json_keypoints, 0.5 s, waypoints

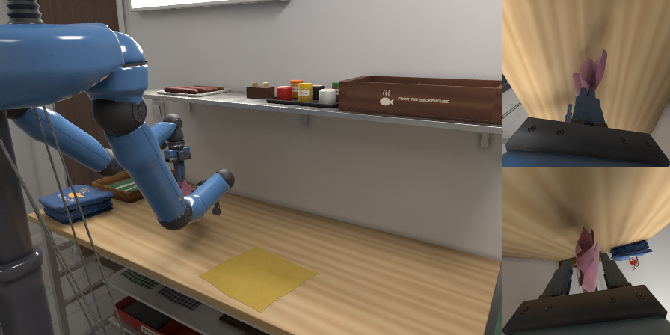R 611 46 122, 19 78 -59, -96 27 4, 54. L 643 143 191, -3 -12 -99, 95 -32 1, 3. Base. Camera -516 -936 724, 80 51 -30, 53 -85 -2
{"right": {"points": [588.1, -48.2, 193.1, 647.3, 35.9, 120.8, 575.7, 56.0, 124.0]}, "left": {"points": [646.7, 157.5, 310.5, 653.8, 138.9, 191.6, 632.0, 146.3, 191.4]}, "base": [0.0, 0.0, 0.000]}

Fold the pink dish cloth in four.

{"right": {"points": [620.2, -40.5, 182.3, 652.9, 50.4, 103.7, 588.1, 59.7, 115.8]}, "left": {"points": [647.1, 157.6, 310.3, 652.6, 139.5, 191.3, 633.6, 145.9, 191.2]}, "base": [0.0, 0.2, 0.000]}
